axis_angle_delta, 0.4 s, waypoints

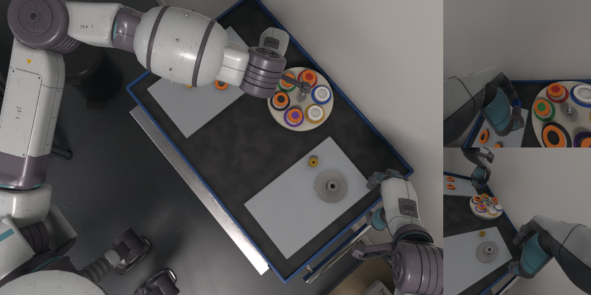R 770 -224 156, 1 0 -100, 82 57 1, 46, tips 21 25 153, 34 92 155, 9 91 155. L 830 194 77, 1 -1 -100, -79 -62 0, 8, tips 24 -37 133, 27 -75 136, 9 -54 80. Base. Camera 486 -25 1042, 10 13 -99, 77 -63 0

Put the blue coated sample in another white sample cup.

right position: 0.1 -0.1 0.0; rotation: -0.56 0.44 0.70 0.6; gripper: 4.7; thumb: 0.0 0.0 0.0; index: 0.0 0.0 0.0; middle: 0.0 0.0 0.0
left position: 3.8 -9.4 3.4; rotation: 0.08 0.03 1.00 4.9; gripper: 0.0; thumb: 0.2 -1.3 -0.6; index: 0.2 1.4 -0.7; middle: 0.0 -0.1 -0.1
base: 0.0 0.0 0.0
